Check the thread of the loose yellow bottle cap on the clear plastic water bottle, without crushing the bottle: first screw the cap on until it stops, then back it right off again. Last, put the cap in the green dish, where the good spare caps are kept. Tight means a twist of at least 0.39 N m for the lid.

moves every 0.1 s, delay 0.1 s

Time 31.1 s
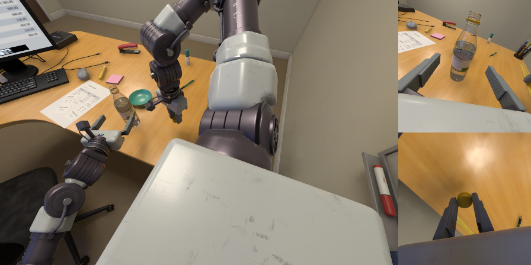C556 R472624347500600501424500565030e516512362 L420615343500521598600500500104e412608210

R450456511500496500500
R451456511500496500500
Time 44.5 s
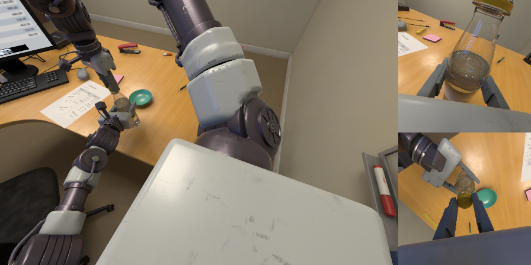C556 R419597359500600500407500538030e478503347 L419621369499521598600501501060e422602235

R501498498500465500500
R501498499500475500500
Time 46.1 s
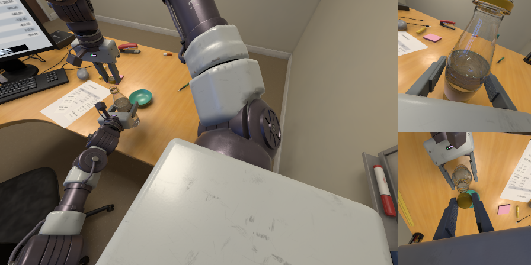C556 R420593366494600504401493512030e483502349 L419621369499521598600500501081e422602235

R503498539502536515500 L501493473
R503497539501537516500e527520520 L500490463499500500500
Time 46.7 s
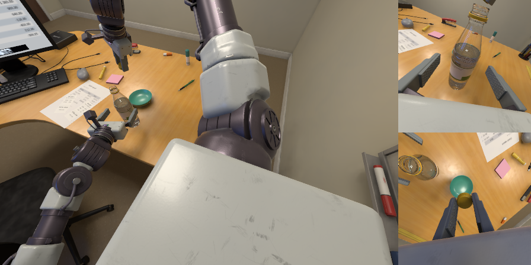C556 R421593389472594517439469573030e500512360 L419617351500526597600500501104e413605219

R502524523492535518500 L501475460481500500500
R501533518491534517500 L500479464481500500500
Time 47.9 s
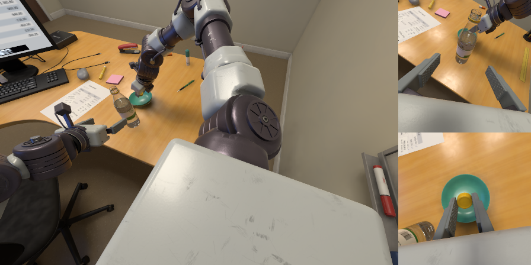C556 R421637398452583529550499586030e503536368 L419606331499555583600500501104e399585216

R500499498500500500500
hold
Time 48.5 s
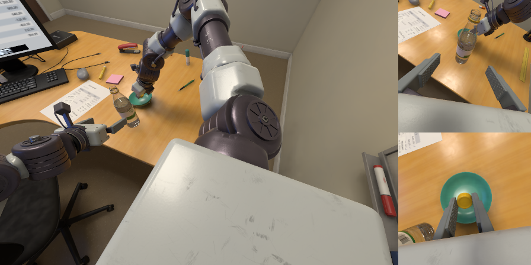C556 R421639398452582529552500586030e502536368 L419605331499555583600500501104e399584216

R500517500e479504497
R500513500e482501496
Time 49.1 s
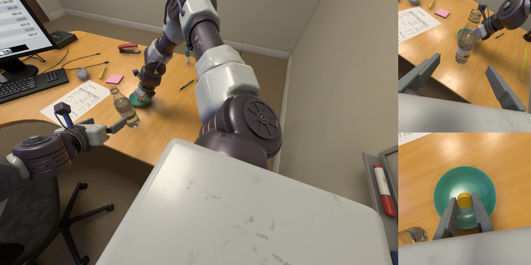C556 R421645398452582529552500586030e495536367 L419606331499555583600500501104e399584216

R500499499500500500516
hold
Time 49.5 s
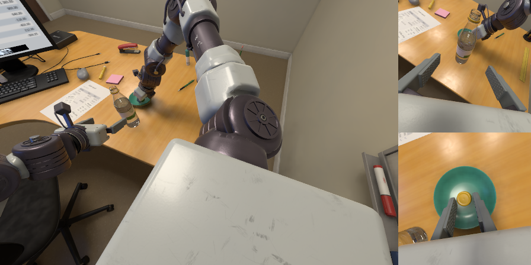C556 R421645398452583529552500586039e494536367 L419606331499555583600500501104e399584216

R501498499
hold
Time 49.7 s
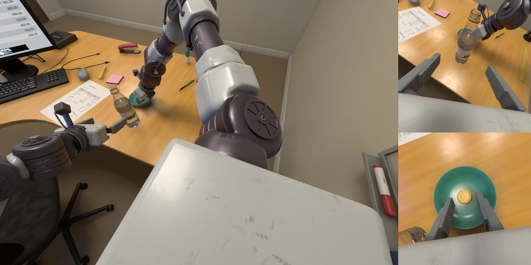C556 R420645398452583529552500586046e494536367 L419606331499555583600500501104e399584216

R501497499
R501493499
R501486499500500500540
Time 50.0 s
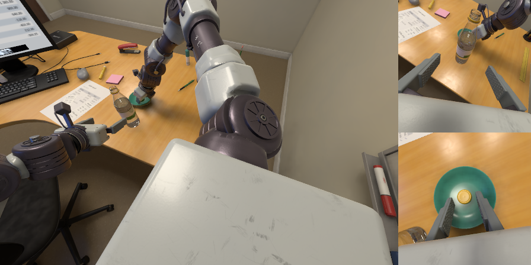C556 R421645398452583529552500586046e494536367 L419606331499555583600500501104e399584216

R502475498501500502540
R503466497502500503540
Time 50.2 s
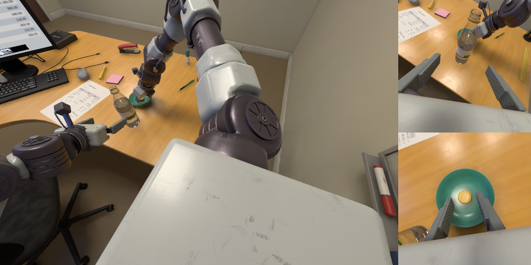C556 R421642398452582529552500586052e495535367 L419606331499555583600500501104e399584216

R506458496503500506540
R508455495505500507539
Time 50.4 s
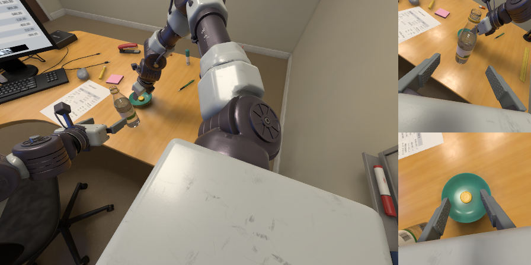C556 R421635398449581530551500586070e499532367 L419606331499555583600500501104e399584216

R509458494505500508500
R507463494505500507500
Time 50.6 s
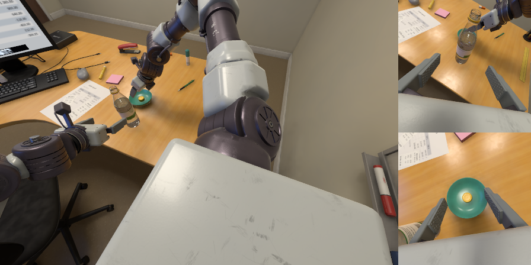C556 R423627397445577533552500586088e507528367 L419606331499555583600500501104e399584216

R505472496503500506500
R504480497502500504500
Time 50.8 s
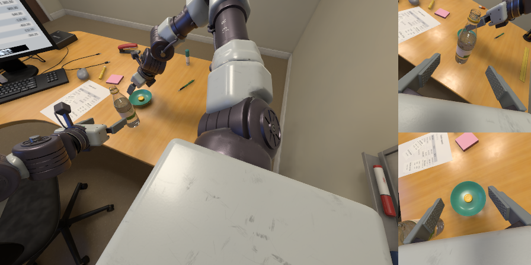C556 R424620396442573535551500586104e513527367 L419605331499555583600500501104e399584216

R503489498
R501495499501500501500
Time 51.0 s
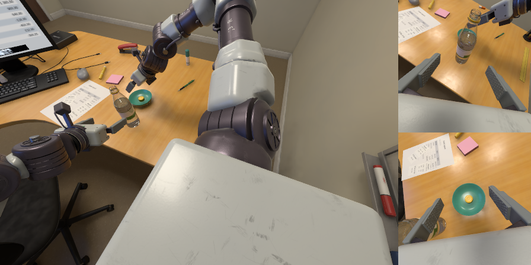C556 R425617396440571536551500586104e519527367 L419606331499555583600500501104e399584216

hold
hold
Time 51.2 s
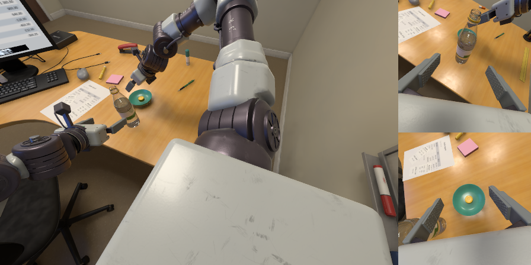C556 R425617396440571536551500586104e519527367 L419606331499555583600500501104e399584216

hold
hold
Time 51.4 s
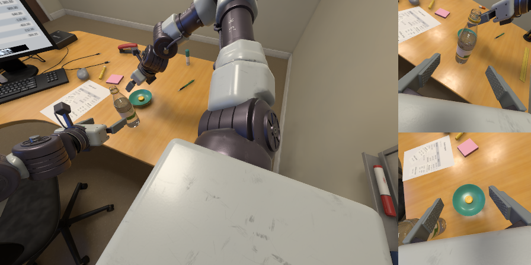C556 R425617396440571536551500586104e519527367 L419606331499555583600500501104e399584216

hold
hold
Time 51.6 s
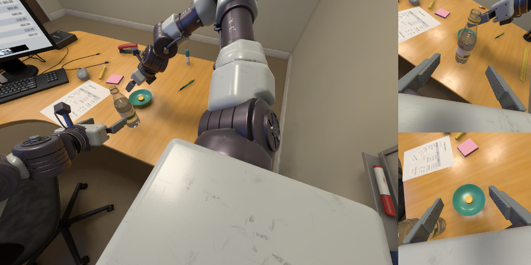C556 R425617396440571536551500586104e519527367 L419606331499555583600500501104e399584216

hold
hold
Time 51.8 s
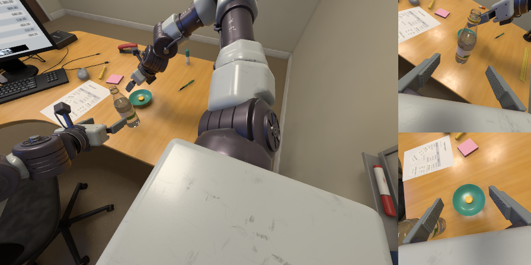C556 R425617396439571536551500586104e519527367 L419606331499555583600500501104e399584216

hold
hold
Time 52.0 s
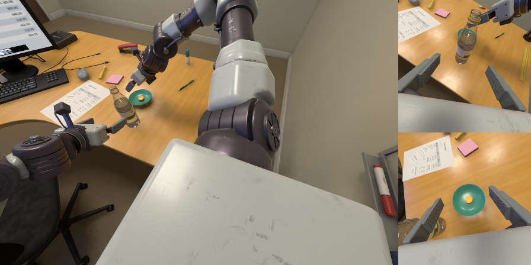C556 R425617396439571536551500586104e519527367 L419606331499555583600500501104e399584216

hold
hold
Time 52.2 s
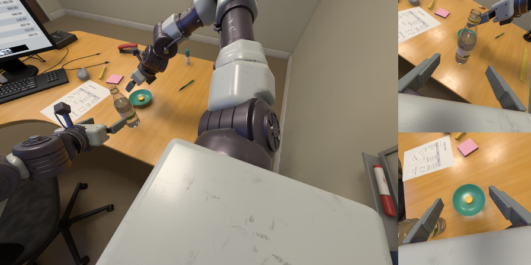C556 R425617396439571536551500586104e519527367 L419606331499555583600500501104e399584216

hold
hold
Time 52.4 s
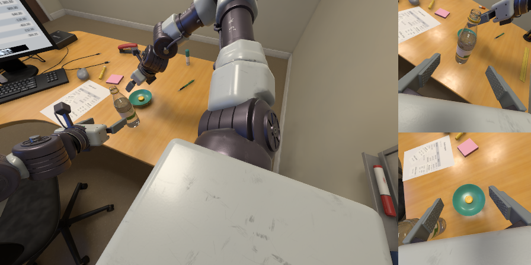C556 R425617396440571536551500586104e519527367 L419606331499555583600500501104e399584216

hold
hold
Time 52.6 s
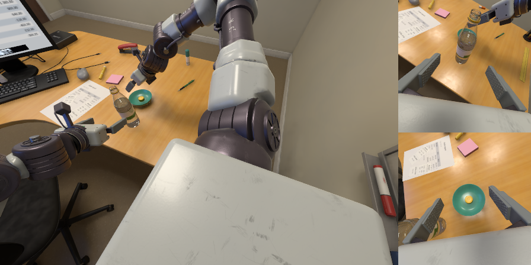C556 R425617396440571536551500586104e519527367 L419606331499555583600500501104e399584216

done
